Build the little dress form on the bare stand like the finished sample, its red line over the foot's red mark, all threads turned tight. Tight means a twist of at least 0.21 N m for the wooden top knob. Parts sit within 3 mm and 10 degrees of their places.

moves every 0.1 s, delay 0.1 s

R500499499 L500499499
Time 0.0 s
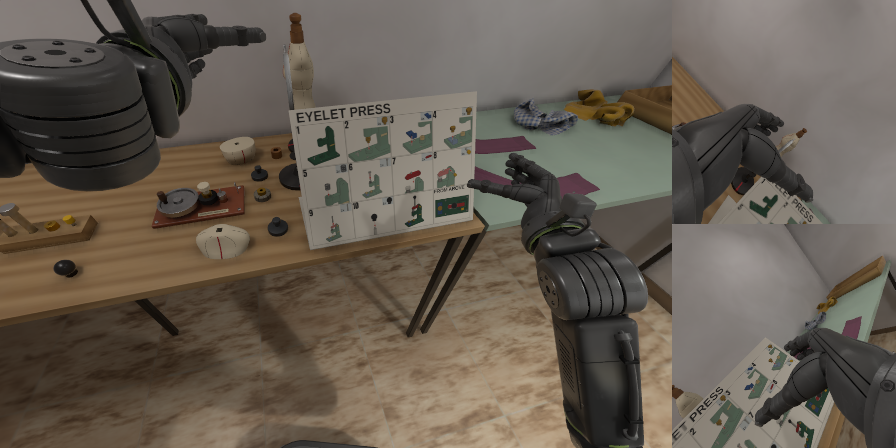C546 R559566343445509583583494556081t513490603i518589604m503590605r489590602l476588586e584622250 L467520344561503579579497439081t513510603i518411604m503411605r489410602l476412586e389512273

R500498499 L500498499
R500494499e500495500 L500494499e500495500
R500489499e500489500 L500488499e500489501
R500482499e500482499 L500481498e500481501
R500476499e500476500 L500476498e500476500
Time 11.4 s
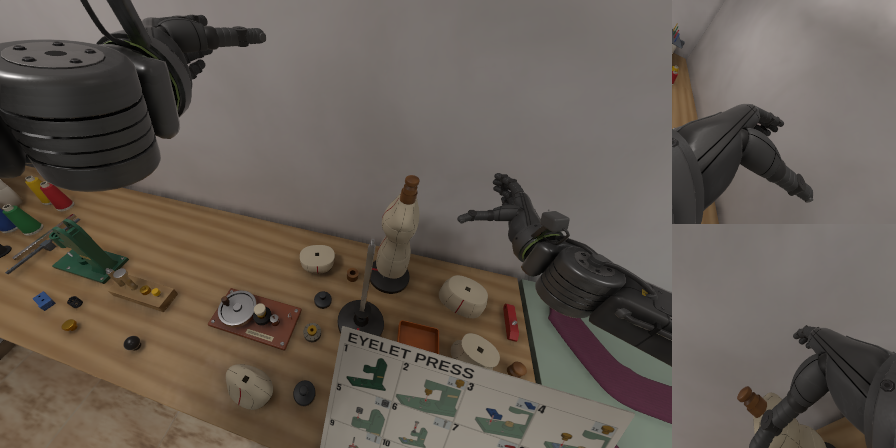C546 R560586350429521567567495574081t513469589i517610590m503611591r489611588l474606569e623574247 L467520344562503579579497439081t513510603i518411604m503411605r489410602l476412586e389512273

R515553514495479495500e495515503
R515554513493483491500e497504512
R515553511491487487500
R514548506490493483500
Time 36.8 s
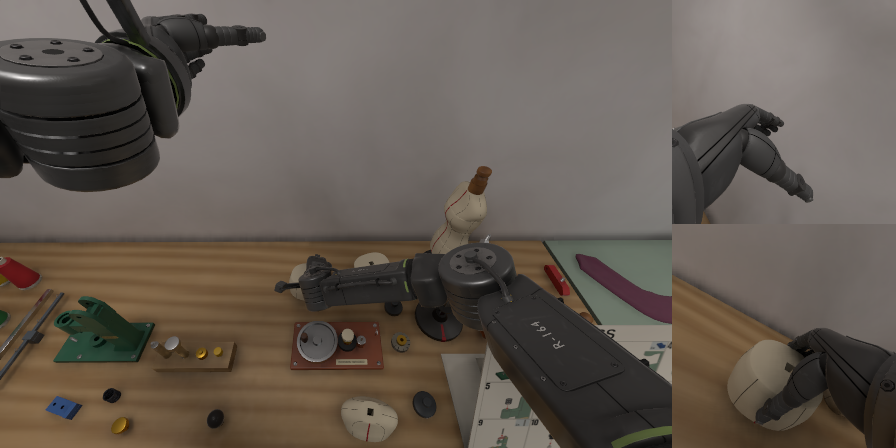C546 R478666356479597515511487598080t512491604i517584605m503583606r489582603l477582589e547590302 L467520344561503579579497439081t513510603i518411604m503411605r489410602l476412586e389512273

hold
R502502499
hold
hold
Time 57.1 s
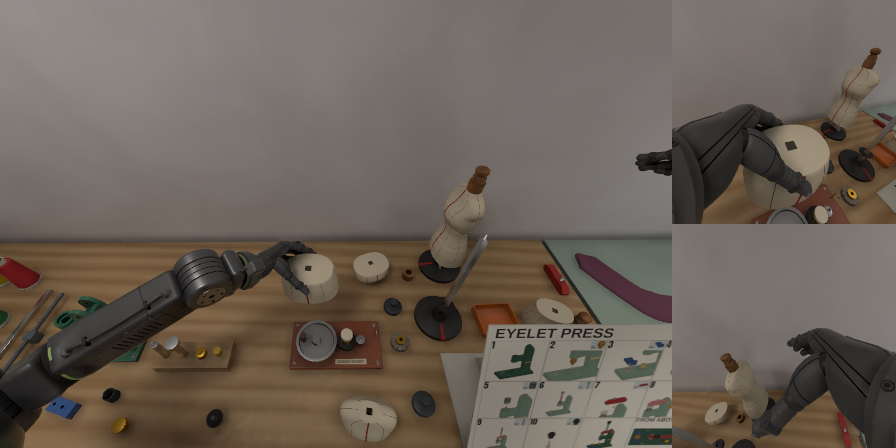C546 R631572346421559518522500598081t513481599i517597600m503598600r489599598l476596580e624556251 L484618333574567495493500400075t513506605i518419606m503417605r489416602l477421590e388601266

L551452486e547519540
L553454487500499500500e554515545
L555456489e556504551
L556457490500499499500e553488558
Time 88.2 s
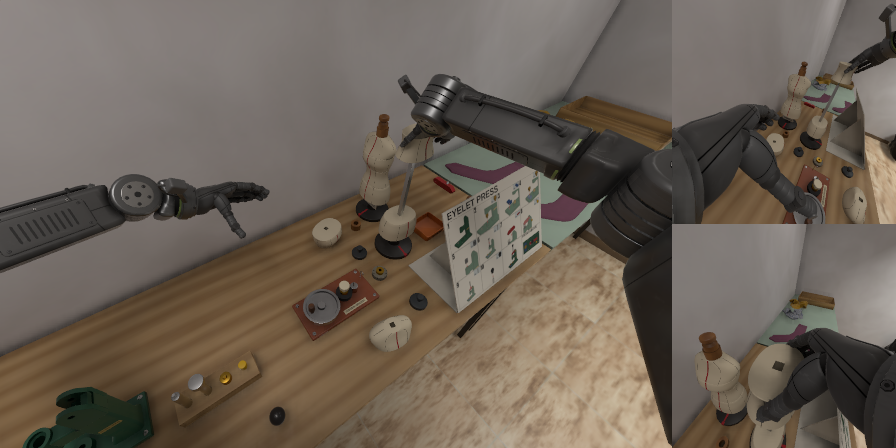C546 R545583400474583548584496554080t512493604i519589604m503581606r489581602l477580590e582550303 L456600354578561485482499402081t513522597i518400598m503399599r489399596l477403579e377561276

R501505498
R501506498
R501506498
R501506499
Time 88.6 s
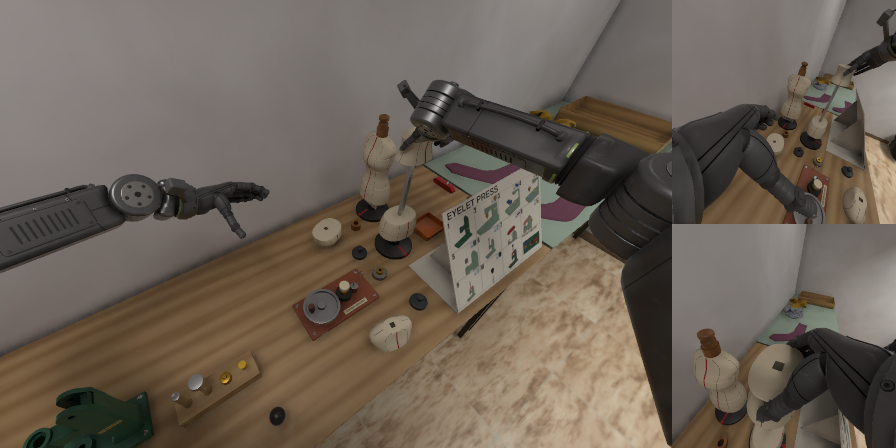C546 R545585400474584548584496554080t512493604i519589604m503581606r489581602l477580590e582551303 L456600354578561485482499402081t513522597i518400598m503399599r489399596l477403579e377561276

R501506499
R501506499
R501505498
R501505498
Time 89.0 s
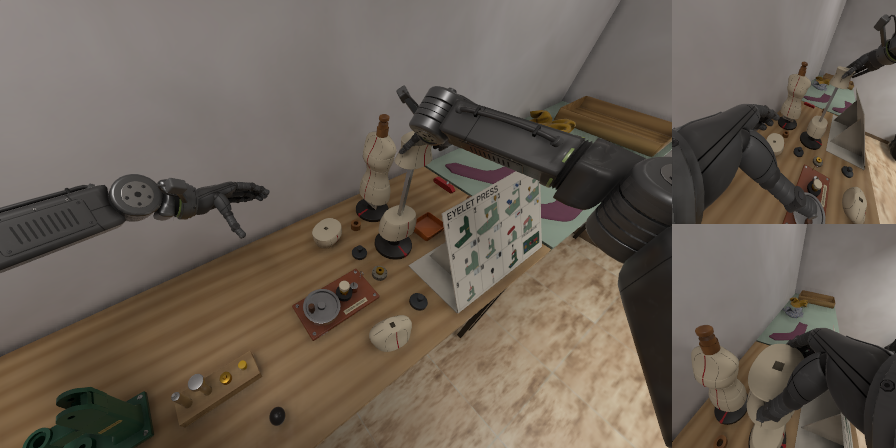C546 R545588400474584548584496554080t512493604i519589604m503581606r489581602l477580590e582552303 L456600354578561485482499402081t513522597i518400598m503399599r489399596l477403579e377561276

R501506498
R501506498
R501506499
R501506499
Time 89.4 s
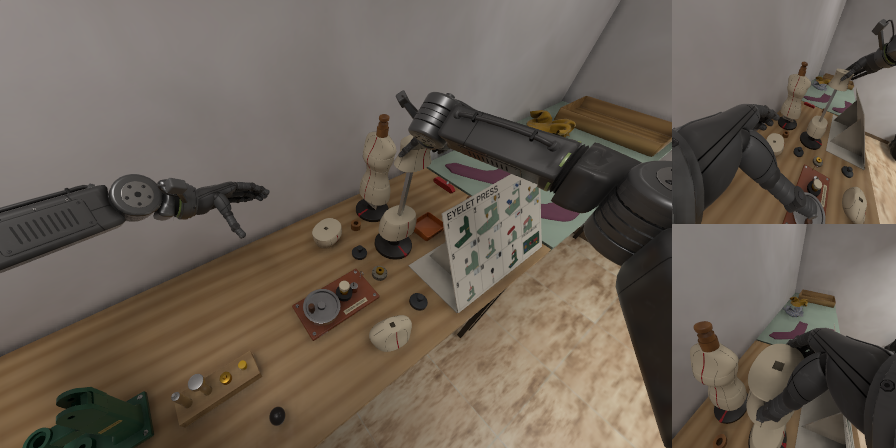C546 R545590400474584548584496554080t512493604i519589604m503581606r489581602l477580590e582553304 L456600354578561485482499402081t513522597i518400598m503399599r489399596l477403579e377561276

R501505499
hold
hold
hold
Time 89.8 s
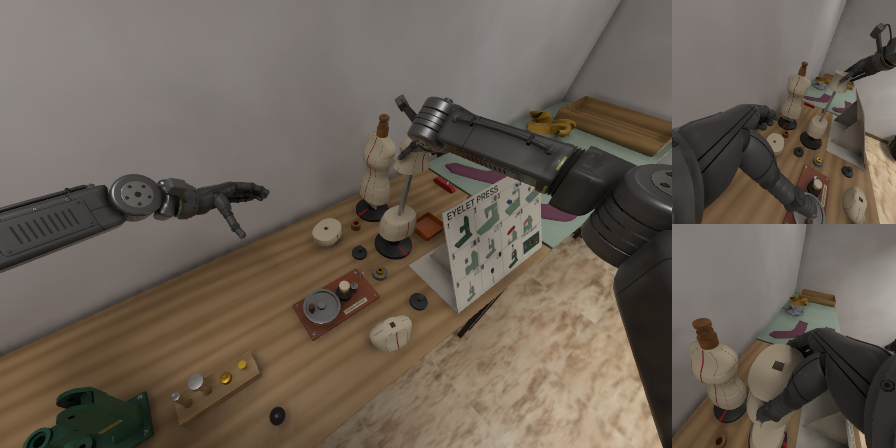C546 R545591400474584548584496554080t512493604i519589604m503581606r489581602l477580590e582554304 L456600354578561485482499402081t513522597i518400598m503399599r489399596l477403579e377561276

hold
hold
R501499498501500500500
R503499498
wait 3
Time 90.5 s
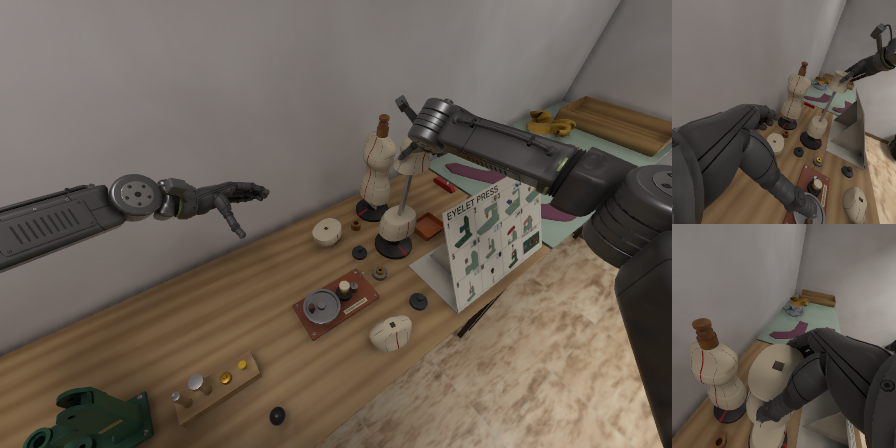C546 R546591400474583549584495554080t512492604i518589604m503581606r489581602l477580590e582554303 L456600354578561485482499402081t513522597i518400598m503399599r489399596l477403579e377561276

R502502499t502539501i499479504m500489499
R502514499
R502529499
R502544499
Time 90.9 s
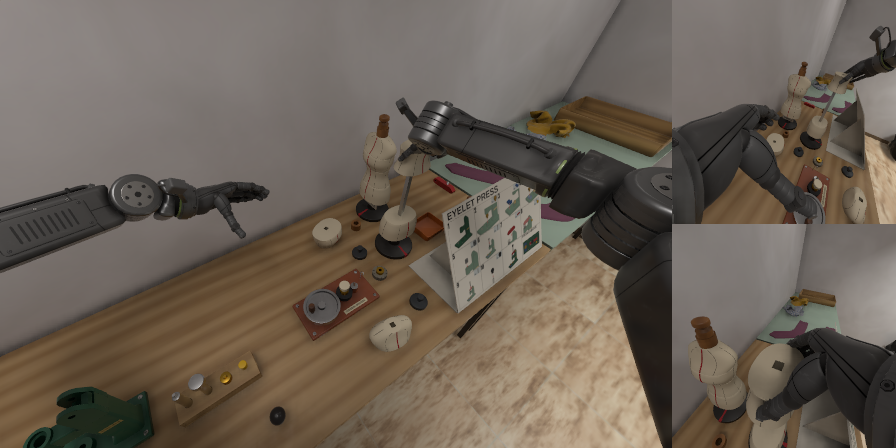C546 R546594400473583549584495554080t513493604i518589604m503582606r489581602l477580590e582555304 L456600354578561485482499402081t513522597i518400598m503399599r489399596l477403579e377561276

R502551499
R501555499
R501556499
R501556499500500499500
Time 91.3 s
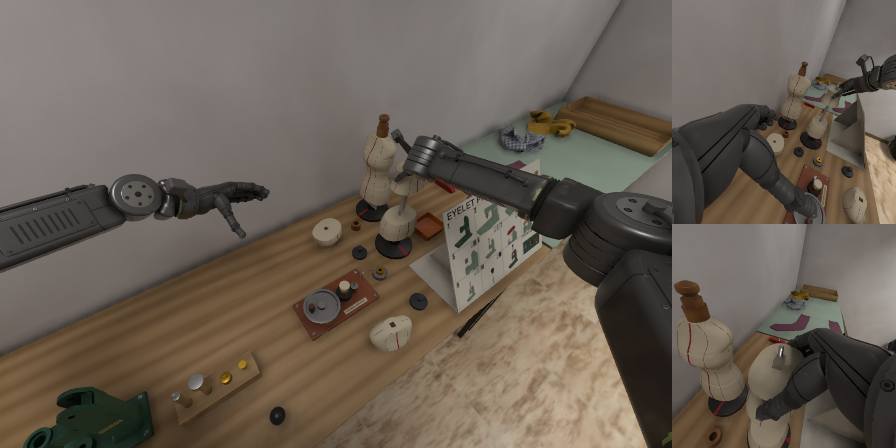C546 R546610400473583549584496554080t513493604i518590604m503582606r489581602l477580590e581563304 L456600354578561485482499402081t513522597i518400598m503399599r489399596l477403579e377561276

R501554498
R501548498
R501540498
R501530499
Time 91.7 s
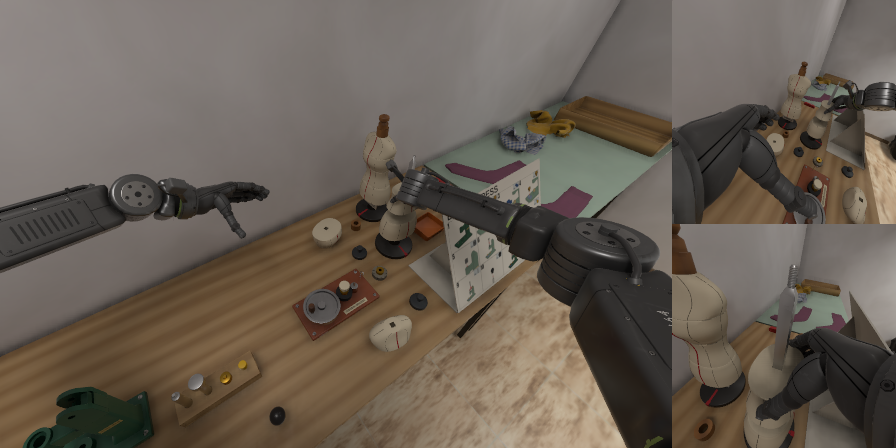C546 R546629400474584548584495554078t514495604i518590604m503582606r489581602l477580590e576575303 L456600354578561485482499402081t513522597i518400598m503399599r489399596l477403579e377561276

R501522499
R501514499
hold
hold
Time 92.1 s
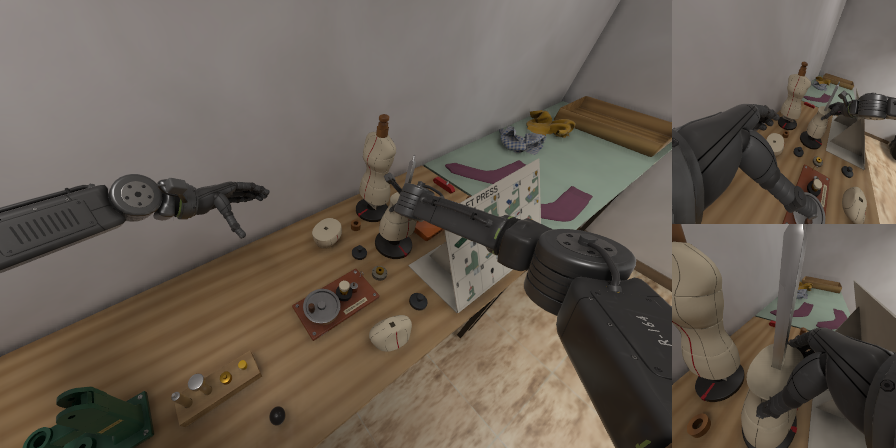C546 R546635400474583548584495554078t514495605i518590604m503582606r489581602l477580590e574578303 L456600354578561485482499402081t513522597i518400598m503399599r489399596l477403579e377561276

hold
R500500499
hold
Rt501518502i500489503m500494500
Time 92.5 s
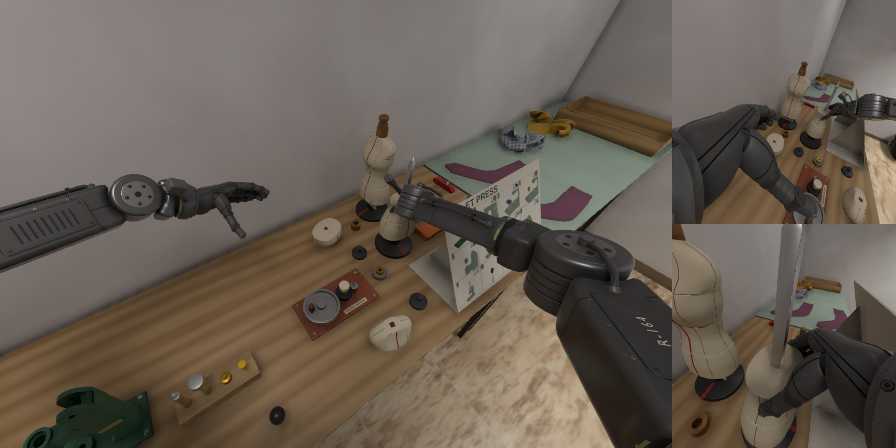C546 R546635400474583548584495554076t512497605i518590604m503582606r489581602l477580590e574578303 L456600354578561485482499402081t513522597i518400598m503399599r489399596l477403579e377561276

R500501499t500501500i500499500m500499500l500501500
R501496499t500499500i500500499m500501500r500501500
R502487497t500499500i500500499m500501500r500502500l500502499
R504474494t500499500i500502499m500502500r500503500l500502499
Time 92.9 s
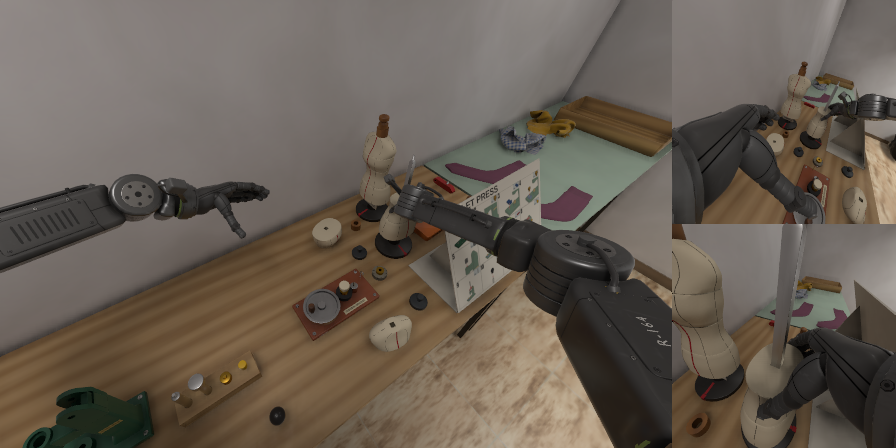C546 R546635400474584548584495554081t512494604i518591603m503584606r489581602l477580590e574578303 L456600354578561485482499402081t513522597i518400598m503399599r489399596l477403579e377561276

R506460490t500499500i500503499m500502500r500504500l500503499e521479498
R509449486501498501500t501490496i500508495m500511497r500513497l499509495e530473494
R511442483502495502500t501485493i500513491m500514494r500516494l500513492e537470489
R514438480503491503500t498486493m500512493r500512495e542472483
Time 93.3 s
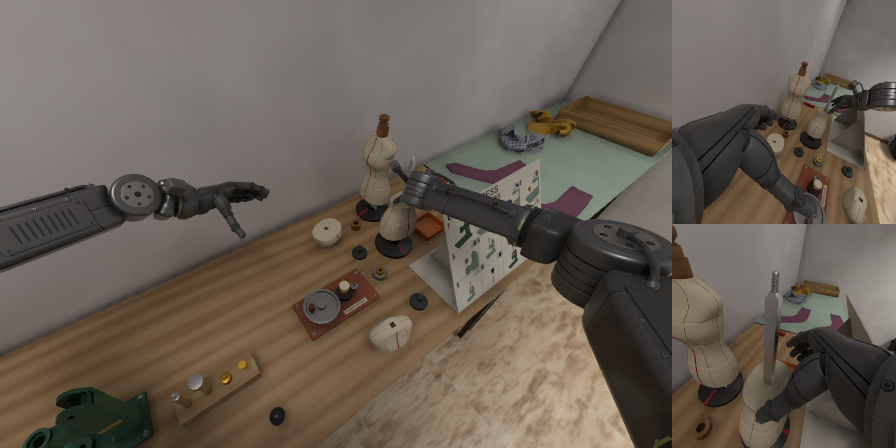C546 R548622397473583549584495554081t513489602i518596600m503591604r489591601l477587586e581572302 L456600354578561485482499402081t513522597i518400598m503399599r489399596l477403579e377561276

R515437478504487504500t500492495i500505496m501508495r500508495e546472476
R517437476504484505500i500499501l500504497e546473472
R518437475504483506500i500497503l499504497e543474470
R520438473505483506500i500497503r500501500e542476465
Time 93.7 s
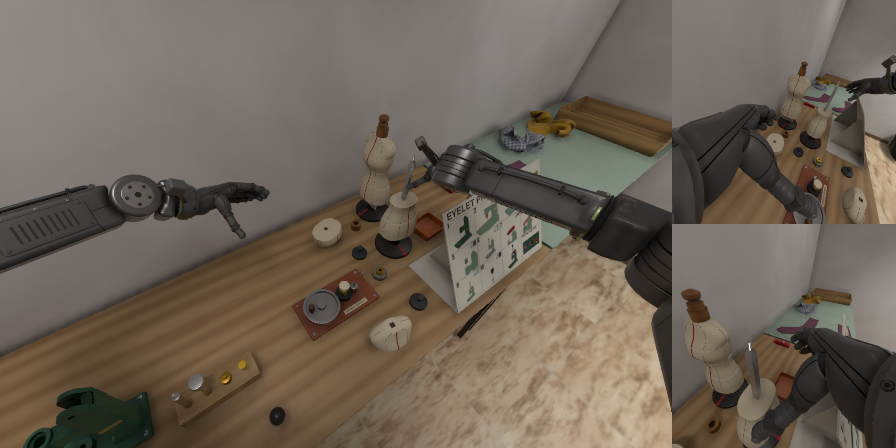C546 R552602390463580548575496565081t513478596i518604595m504601598r489601595l477595580e595563295 L456600354578561485482499402081t513522597i518400598m503399599r489399596l477403579e377561276

R522439471505483507500l499503498e540477462
R524441469504483507500
R526442468504483507500
R528444467504483507500
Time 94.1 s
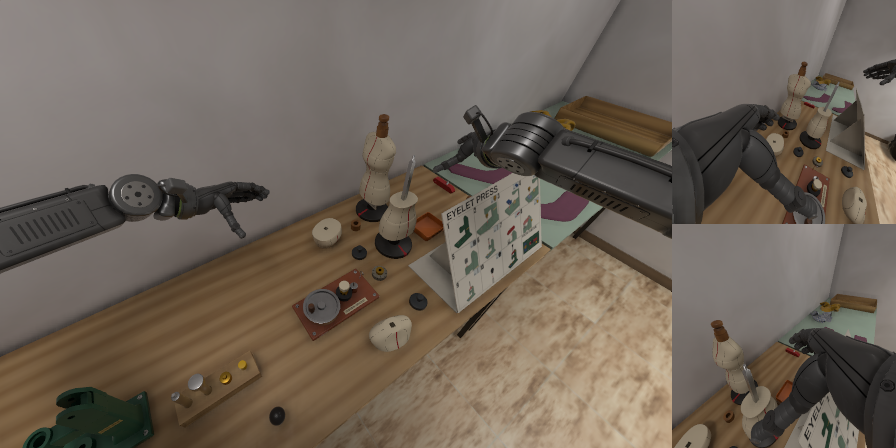C546 R558582381449574543562497578081t513478596i518601597m504602598r489602595l476597578e609555283 L456600354578561485482499402081t513522597i518400598m503399599r489399596l477403579e376561276

R529445467504483507500
R530446467503483507500
R531446466503483508500
R532447465502483508500
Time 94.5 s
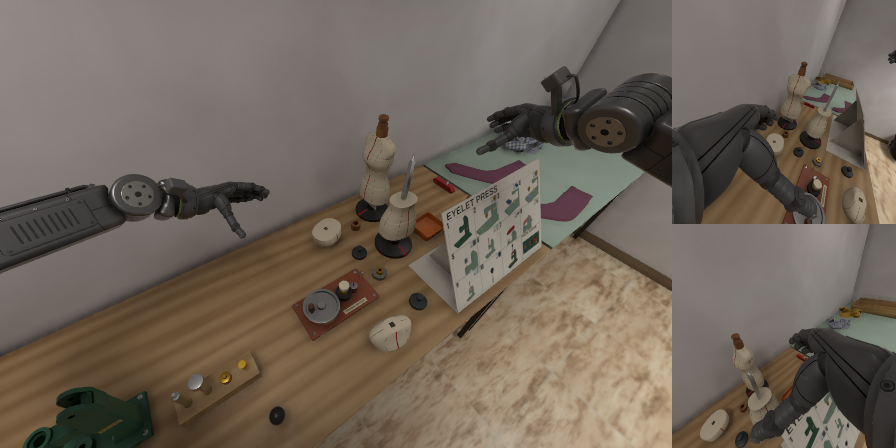C546 R567565371436569535547498588081t513478596i518601597m504602598r489602595l476597578e618551270 L456600354578561485482499402081t513522597i518400598m503399599r489399596l477403579e376561276

R532448465502483508500
R531451466502483507500
R528455469502485507500
R521465476502488506500
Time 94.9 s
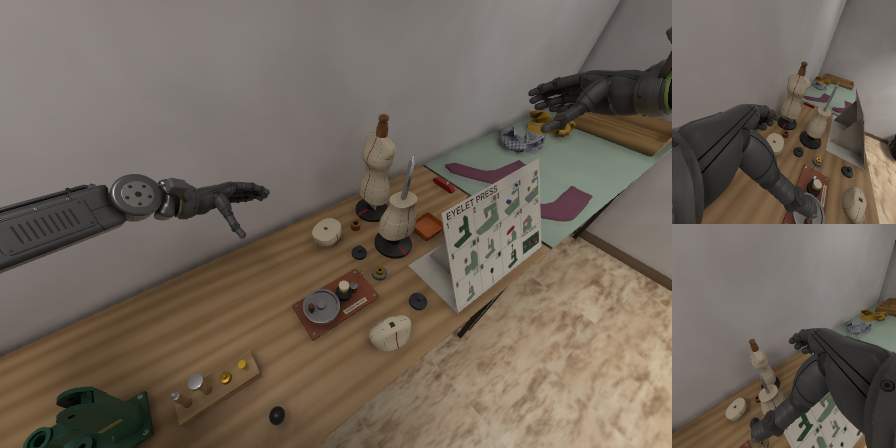C546 R577548360425562523530500595081t513478596i518601597m504602598r489602595l476598578e622550260 L456600355578561485482499402081t513522597i518400598m503399599r489399596l477403579e376561277

R512479485
hold
R501496497
R500498498500499500500
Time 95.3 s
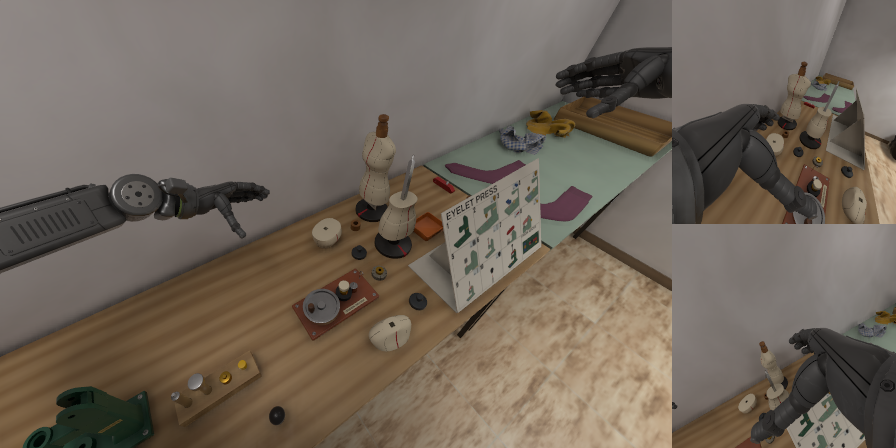C546 R581541355421559518522500598081t513478596i518601597m504602598r489602595l476598578e623549257 L456600355578561485482499402081t513522597i518400598m503399599r489399596l477403579e376561277

hold
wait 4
R499500499
R498500499
hold
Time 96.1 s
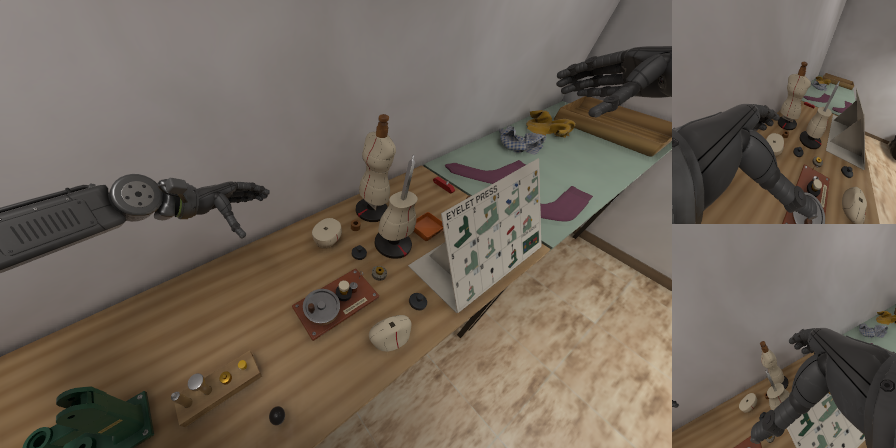C546 R581541355421559517521500598081t513478596i518601597m504602598r489602595l476598578e623549257 L456600355578561485482499402081t513522597i518400598m503399599r489399596l477403579e376561277

hold
hold
hold
B501497502
B503491507
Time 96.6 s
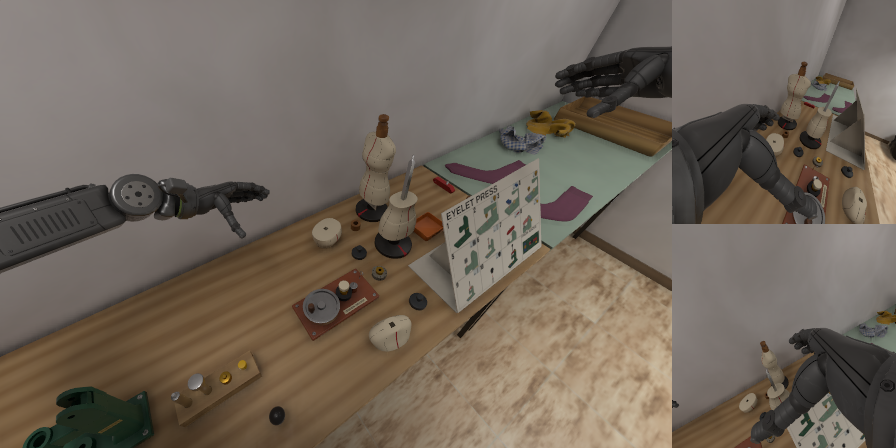C546 R581541355421559517521500598081t513478596i518601597m504602598r489602595l476598578e623549257 L456600355578561485482499402081t513522597i518400598m503399599r489399596l477403579e376561277

B505483512
B507476516
R505501500 B509470520
B511465525
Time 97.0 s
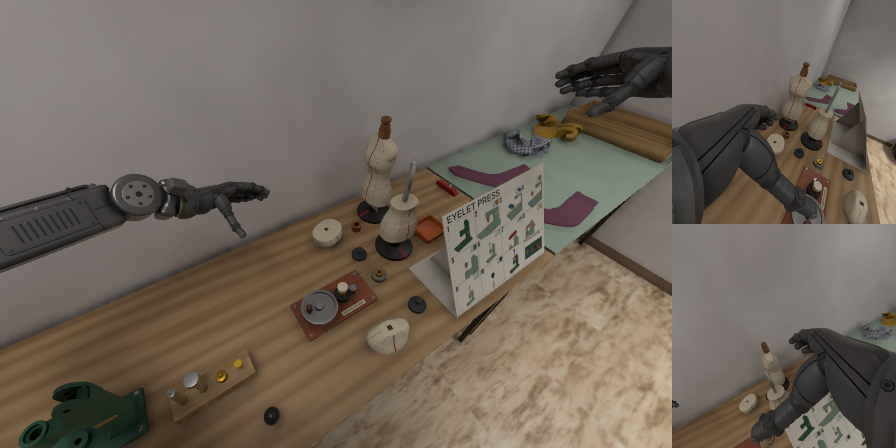C546 R581541355421559517521500598081t513478596i518601597m504602598r489602595l476598578e624549257 L456600355578561485482499402081t513522597i518400598m503399599r489399596l477403579e378561277

B512459529
B514454533
B516449536
B518445539
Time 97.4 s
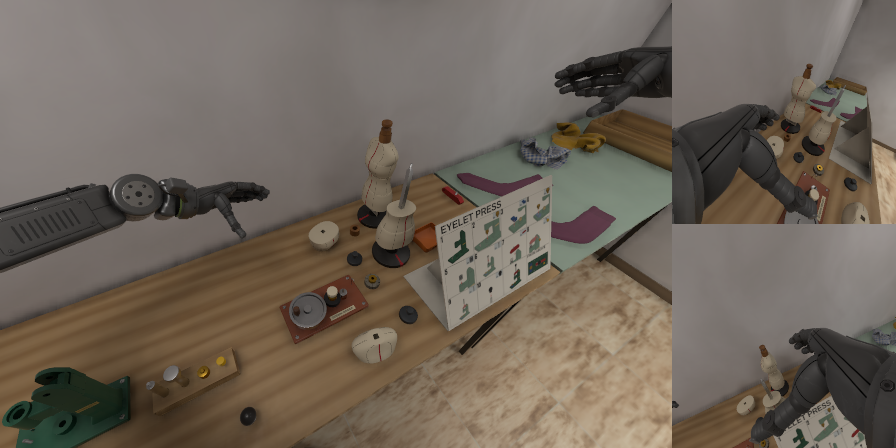C546 R581541355421559517521500598081t513478596i518601597m504602598r489602595l476598578e623549257 L456600355578561485482499402081t513522597i518400598m503399599r489399596l477403579e377561277

B519441542
B520438544
B521436545
B522434547
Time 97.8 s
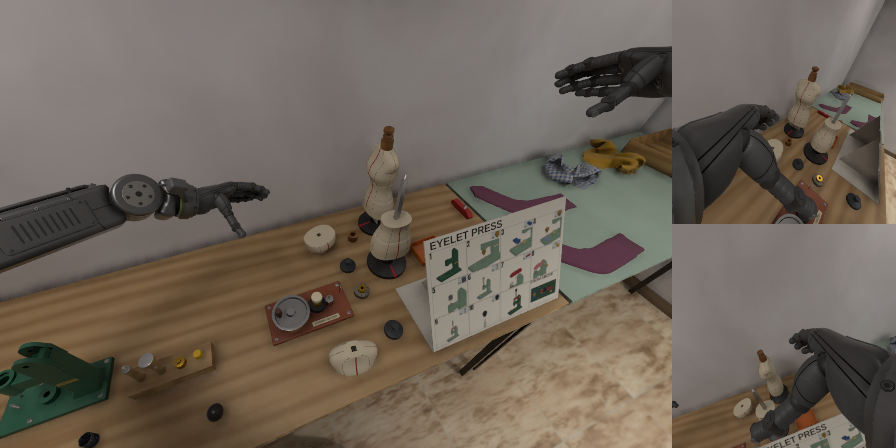C546 R581541355421559517521500598081t513478596i518601597m504602598r489602595l476598578e623549257 L456600355578561485482499402081t513522597i518400598m503399599r489399596l477403579e377561277

B522433548
B522433548
B522433547
B522434547
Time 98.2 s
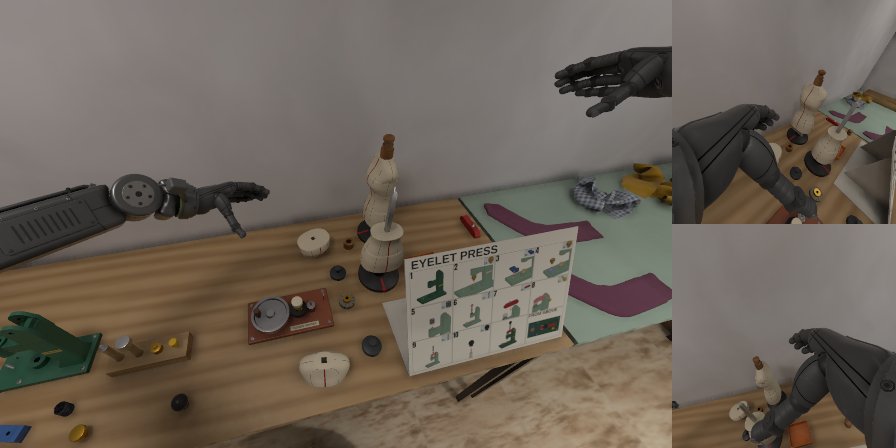C546 R581541355421559517521500598081t513478596i518601597m504602598r489602595l476598578e623549257 L456600355578561485482499402081t513522597i518400598m503399599r489399596l477403579e376561277

B521435546
B520437544
B519440542
B518444540
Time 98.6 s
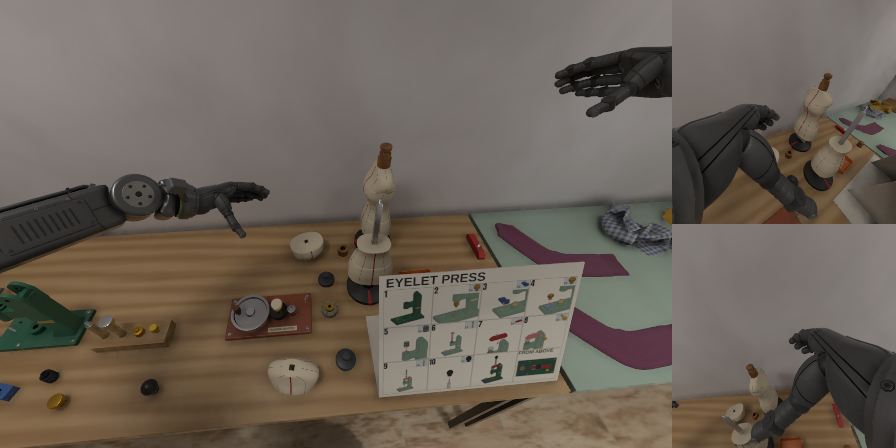C546 R581541355421559517521500598081t513478596i518601597m504602598r489602595l476598578e622549257 L456600355578561485482499402081t513522597i518400598m503399599r489399596l477403579e376561277

B517449537
B515453533
B513458530
B511464526
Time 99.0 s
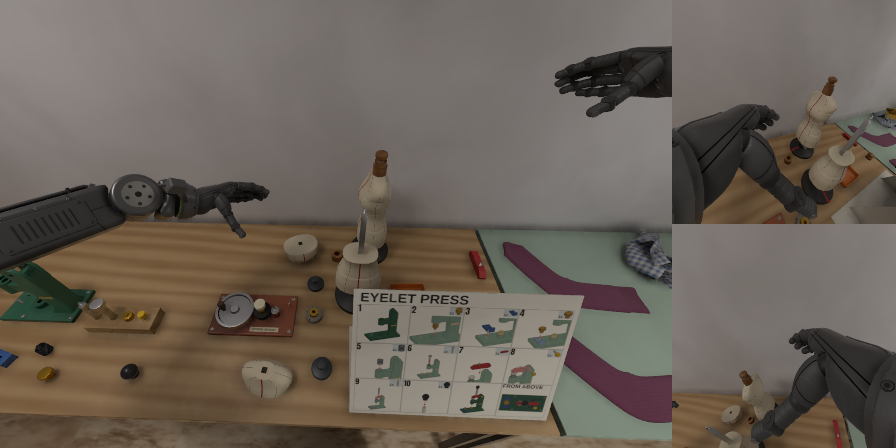C546 R581542355421559517521500598081t513478596i518601597m504602598r489602595l476598578e622549257 L456600355577562485482499402081t513522597i518400598m503399599r489399596l477403579e376561277

B509470522
B507475517
B505482512
B503489508
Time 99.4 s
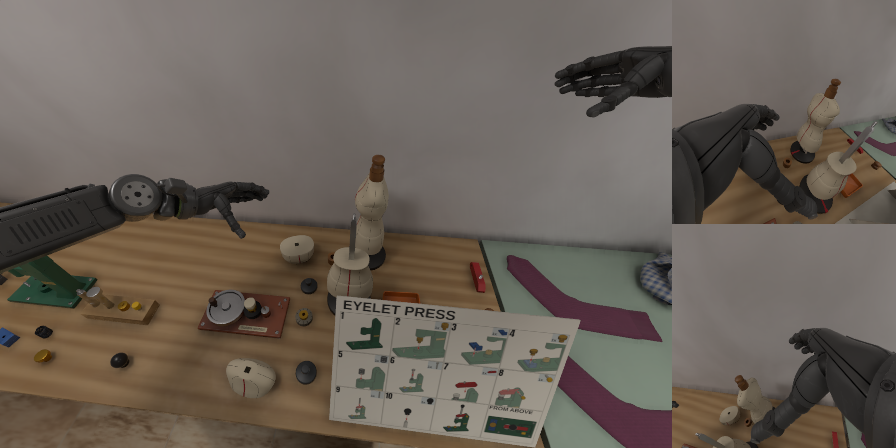C546 R581541355421559517521500598081t513478596i518601597m504602598r489602595l476598578e622549257 L456600354577561485482499402081t513522597i518400598m503399599r489399596l477403579e376561276

hold
hold
hold
hold
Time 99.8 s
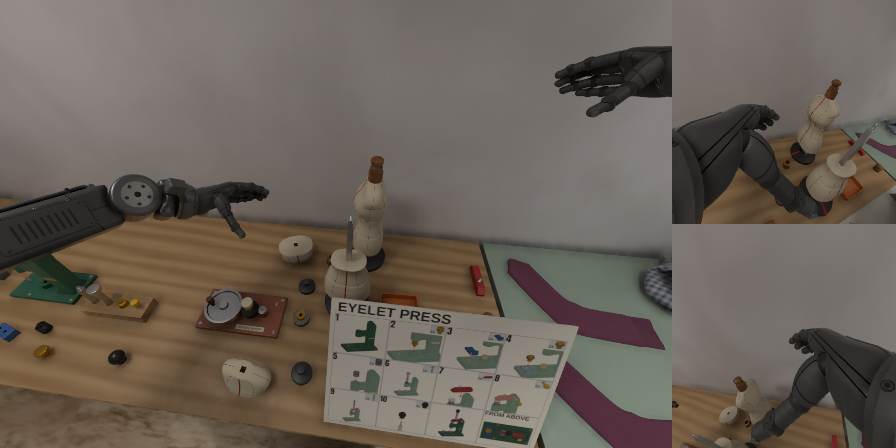C546 R581541355421559517521500598081t513478596i518601597m504602598r489602595l476598578e622549257 L456600354578561485482499402081t513522597i518400598m503399599r489399596l477403579e376561276

hold
hold
R501501499 L501501499
R499506498e500507501 L500506499e500507501
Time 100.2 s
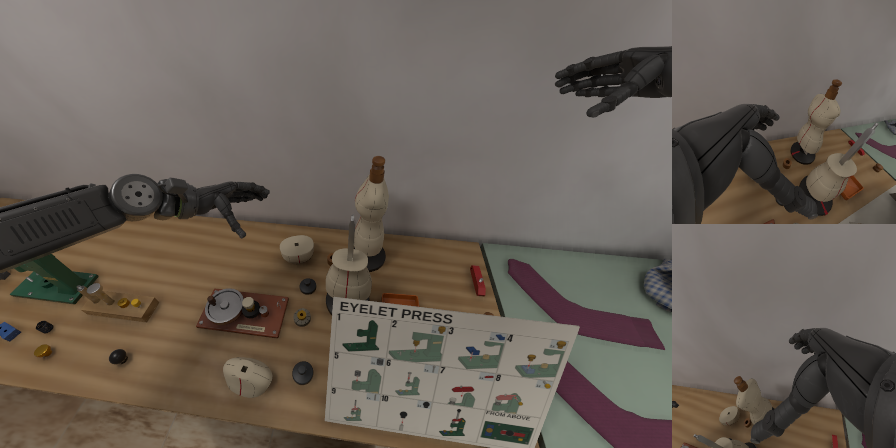C546 R581541355421559517521500598081t513478596i518601597m504602598r489602595l476598578e623549257 L456600355578561485482499402081t513522597i518400598m503399599r489399596l477403579e376561277

R499514498e500515501 L499514498e501516502
R499522498e500523501 L499523499e501524502
R500530499e500527500 L499530499e501528501
R500530499e500528500 L500530499e501528502
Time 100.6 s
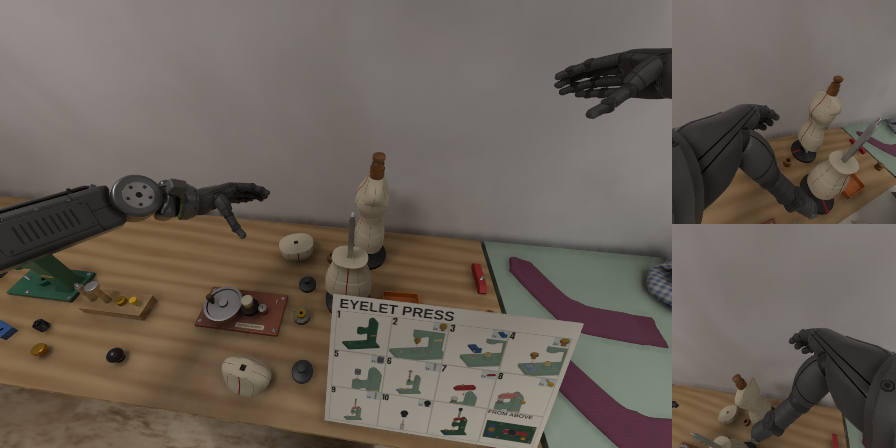C546 R581542355421559517521500598081t513478596i518601597m504602598r489602595l476598578e623549257 L456601355578561485482499402081t513522597i518400598m503399599r489399596l477403579e376562277

R500530499e500528501 L500529499e501528502
R499527498e500528501 L500527499e500527501
R499527498e500528501 L500527499e501529502
R499526499e499527502 L500526499e501528501
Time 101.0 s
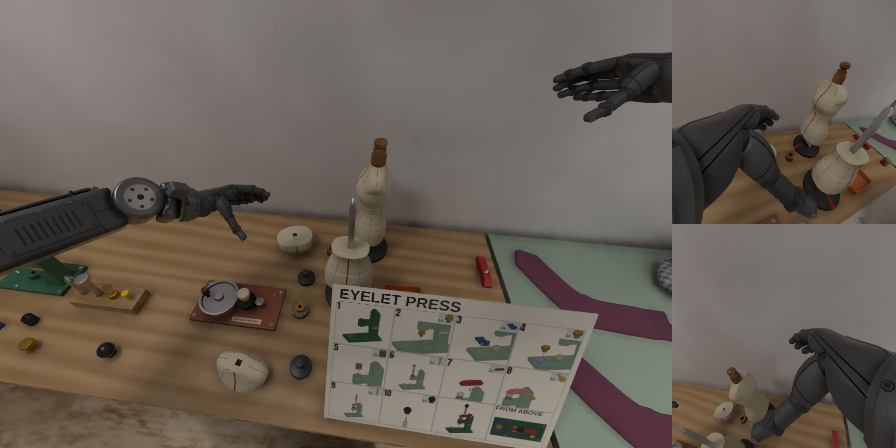C546 R581543355421559517521500598081t513478596i518601597m504602598r489602595l476598578e623550256 L456602354578561485482499402081t513522597i518400598m503399599r489399596l477403579e376562277

R500525499e499526502 L500525499e501527501
R500524499e499525502 L500524499e500526501
R500526499e499527502 L500526499e500527501
R500524499e499528502 L499525499e500527501
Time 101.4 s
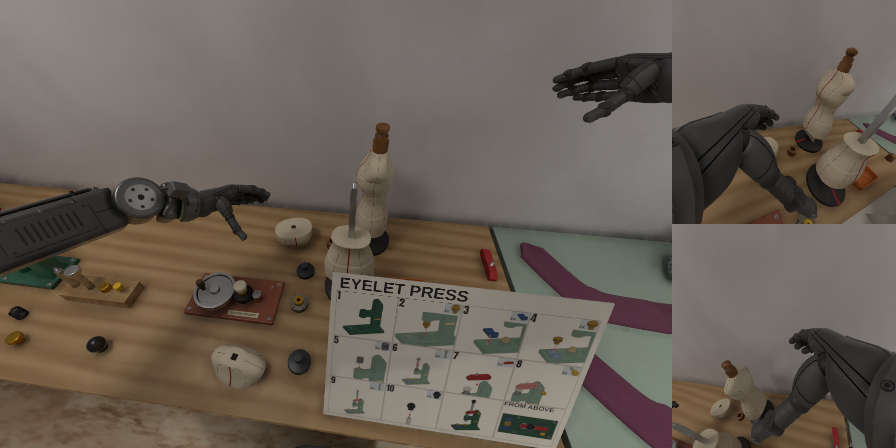C546 R581543355421559517521500598081t513478596i518601597m504602598r489602595l476598578e623550257 L456602355578561485482499402081t513522597i518400598m503399599r489399596l477403579e377562277

R499519499e499525503 L499520499e500524500
R499511498 Le500517500
hold
hold
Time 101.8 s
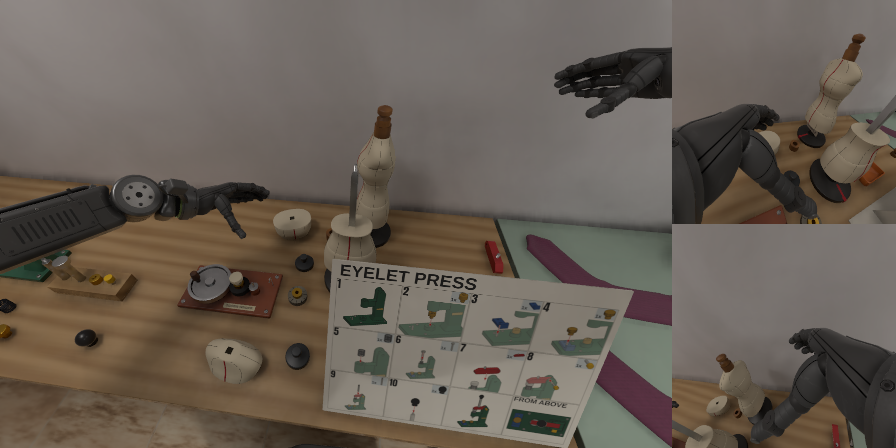C546 R581542355421559517521500598081t513478596i518601597m504602598r489602595l476598578e623549257 L456601355578561485482499402081t513522597i518400598m503399599r489399596l477403579e376562277

R500500499
hold
hold
L500500499
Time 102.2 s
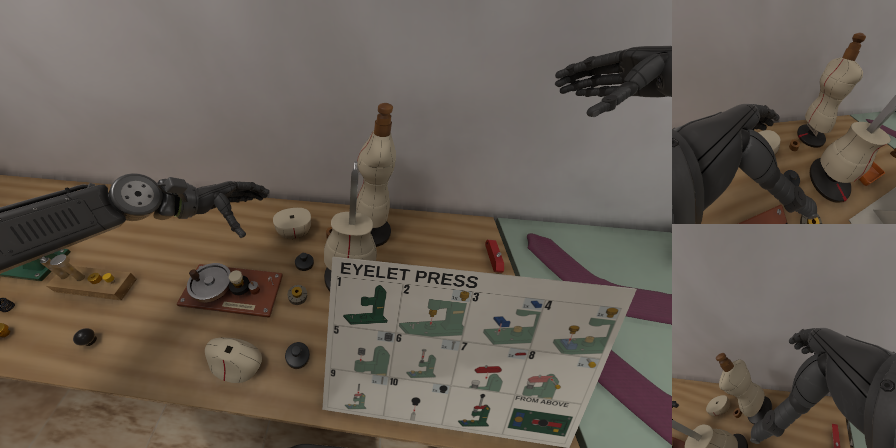C546 R581541355421559517521500598081t513478596i518601597m504602598r489602595l476598578e623549257 L456600355578561485482499402081t513522597i518400598m503399599r489399596l477403579e376562277

L500504504500498501500t500505496i500495496m500495496r500495496l499495495
L499511517501493502500t500509493i500490492m500490492r500490492l497492491
L498519530501489503500r500492494
L498526540501485504500r500495495
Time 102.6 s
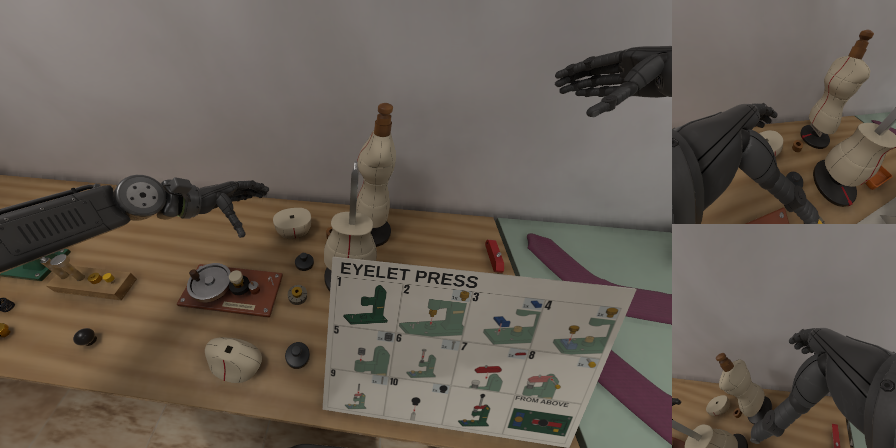C546 R581541355421559517521500598081t513478596i518601597m504602598r489602595l476598578e623549258 L456602358577562489486499401081t513529592i518393592m503392593r489392590l475398574e377562278

L499531544501483505500t500502498r500498498e521497533
L500534545500482506500
L502535543500483506500
L504536540500483506500t500500499
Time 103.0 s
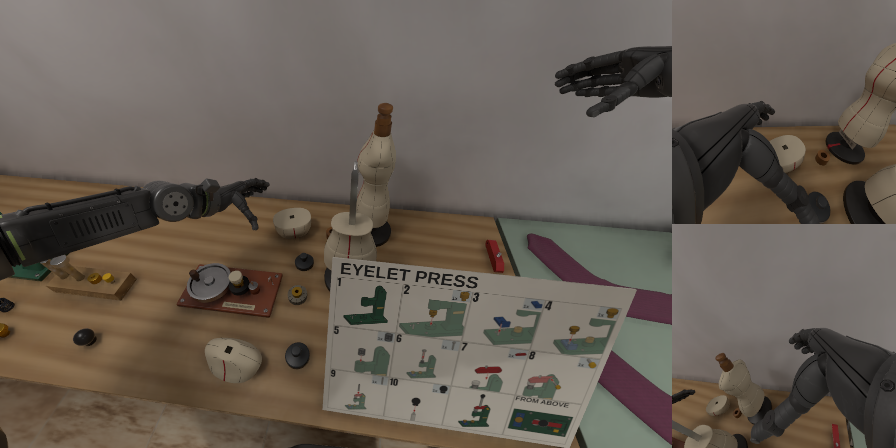C546 R581541355421559517521500598081t513478596i518601597m504602598r489602595l476598578e623549257 L456613373575567502504499400081t513531589i518390590m503389591r489389588l474396572e383562287

L507536534501485505500t499500500
L509534525501489504500t500500499
L508527516501493502500l500498498
L505517507
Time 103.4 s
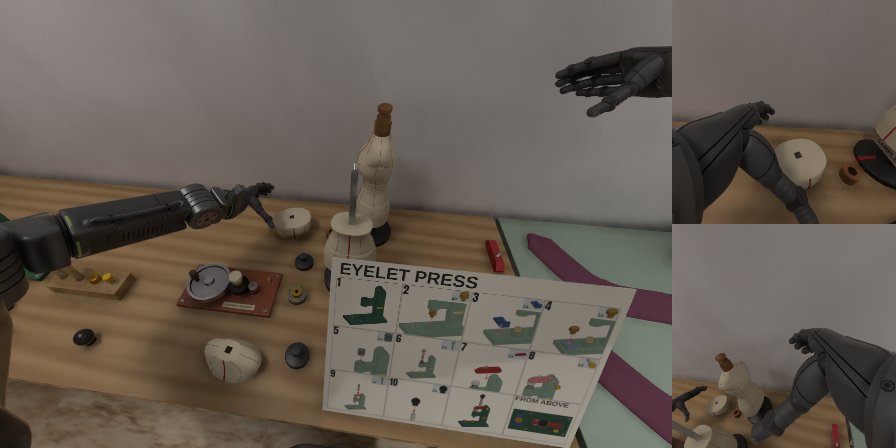C546 R581541355421559517521500598081t513478596i518601597m504602598r489602595l476598578e623549257 L458625383570570513519500402081t513531589i518390590m503389591r489389588l474396571e391566296

hold
L500502500
hold
hold
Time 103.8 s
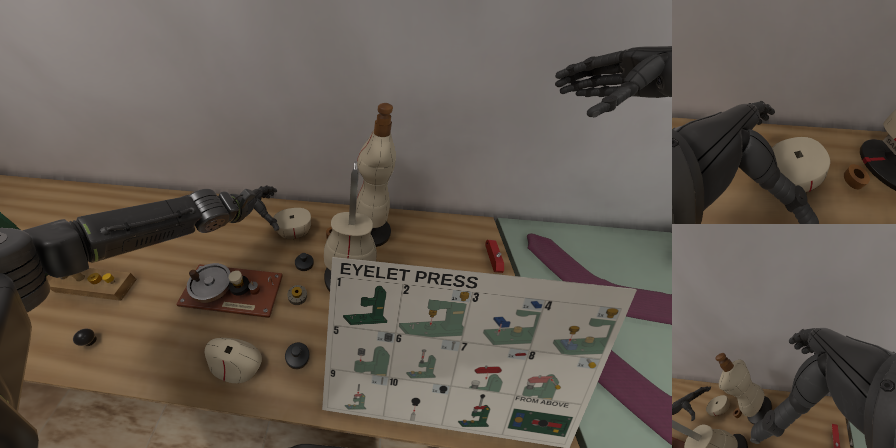C546 R581541355421559517521500598081t513478596i518601597m504602598r489602595l476598578e623549257 L459628385569571515521500402081t513531588i518390590m503389591r489389588l474395569e394571297

L507512501500499500500
L514525502
L518532503
L516531503
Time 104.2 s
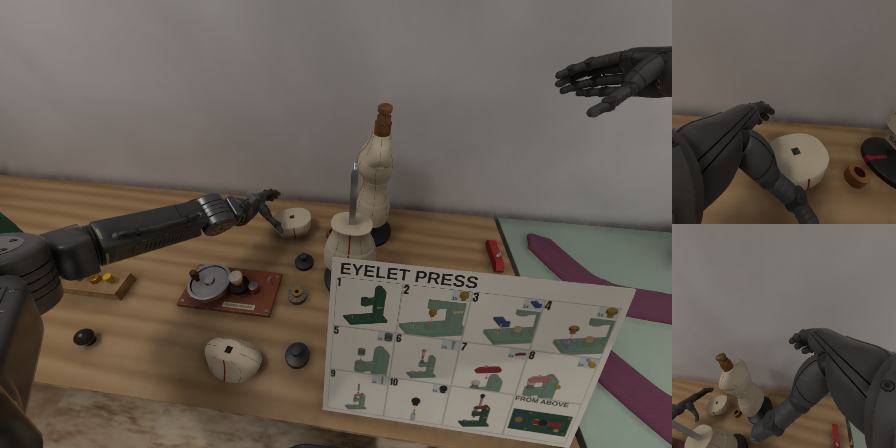C546 R581541355421559517521500598081t513478596i518601597m504602598r489602595l476598578e623549257 L461632386569571515521500402081t513531588i518390590m503389591r489389588l474395569e396574298

L513525502
L510519501
L506511500
hold
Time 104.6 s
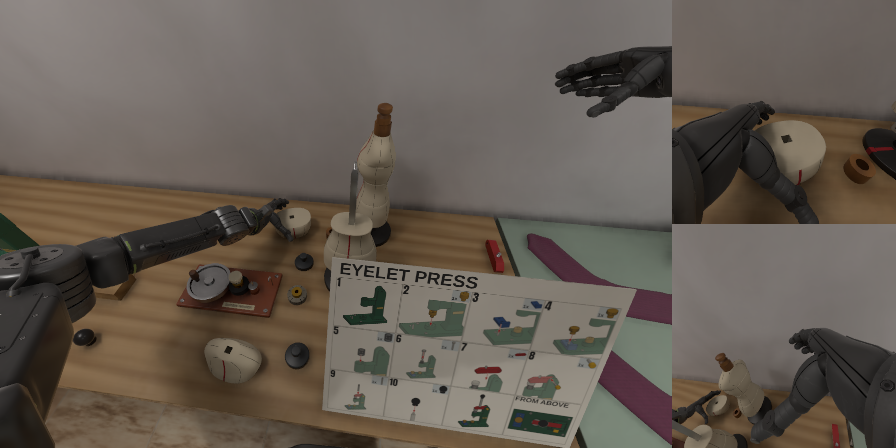C546 R581541355421559517521500598081t513478596i518601597m504602598r489602595l476598578e623549257 L466641387569571515521500402081t513531588i518390590m503389591r489389588l474395569e401581300

hold
hold
hold
Lt500495505i500505504m501506504r500505504l501504504
hold
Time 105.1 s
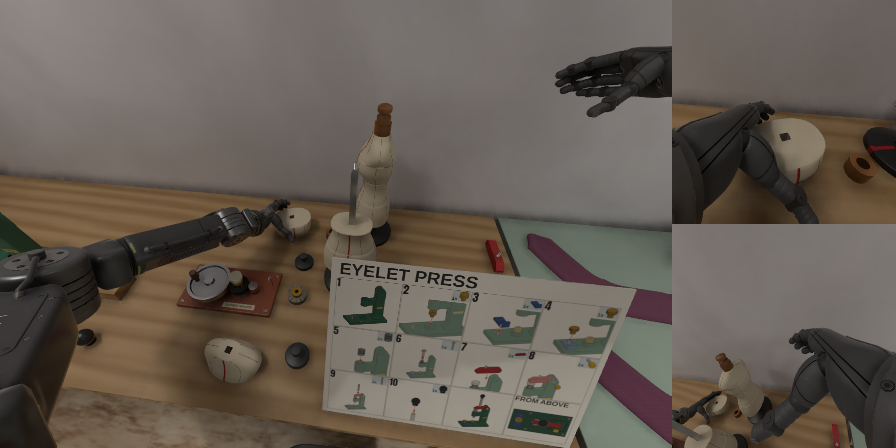C546 R581541355421559517521500598081t513478596i518601597m504602598r489602595l476598578e623549257 L466641387569571515522500402081t513531588i518390590m503389591r489389588l474395570e402582300

Li500505504m500505504r500505504l501503503
Lt500498502i500505504m500504504r500504504l500501502
Lm500504503r500504503
Lt500499501i500505503m500505503r500505504l501502502
